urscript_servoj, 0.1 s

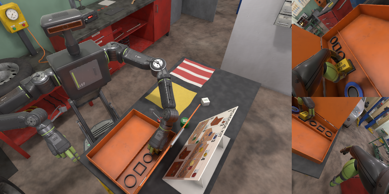R joints 81 80 -73 135 -112 71 -132, 398 -271 169, -1 0 -100, 99 16 -1, 96, tips 15 -12 123, 23 106 124, 6 106 125, -10 40 66, -21 39 60. L joints 87 25 -106 59 130 -51 -59, 586 93 39, -3 -1 -100, -24 97 0, 29, tips 16 -24 124, 24 -68 125, 6 -68 125, -10 -43 56, -22 -42 51. Torso joints 397. Base. Camera 942 -190 932, -56 39 -73, 62 79 -5
servoj([1.4156, 1.3959, -1.2787, 2.3496, -1.9557, 1.2426, -2.2960]) # right
rq_move(0) # right
set_thumb([0.015, -0.012, 0.123]) # right
set_index([0.023, 0.106, 0.124]) # right
set_middle([0.006, 0.106, 0.125]) # right
set_ring([-0.010, 0.040, 0.066]) # right
set_little([-0.021, 0.039, 0.060]) # right
servoj([1.5161, 0.4406, -1.8476, 1.0269, 2.2730, -0.8930, -1.0284]) # left
rq_move(177) # left
set_thumb([0.016, -0.024, 0.124]) # left
set_index([0.024, -0.068, 0.125]) # left
set_middle([0.006, -0.068, 0.125]) # left
set_ring([-0.010, -0.043, 0.056]) # left
set_little([-0.022, -0.042, 0.051]) # left
set_torso([0.397])
set_base([0.000, 0.000, 0.0000])

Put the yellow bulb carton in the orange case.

servoj([1.4153, 1.3929, -1.2790, 2.3454, -1.9551, 1.2427, -2.2978]) # right
set_ring([-0.010, 0.040, 0.067]) # right
servoj([1.5044, 0.4349, -1.8465, 1.0151, 2.2736, -0.8917, -1.0389]) # left
rq_move(216) # left
set_thumb([0.017, -0.042, 0.119]) # left
set_index([0.022, -0.059, 0.123]) # left
set_middle([0.007, -0.060, 0.122]) # left
set_ring([-0.011, -0.043, 0.056]) # left
set_little([-0.022, -0.042, 0.050]) # left
set_base([0.000, 0.000, -0.0002])
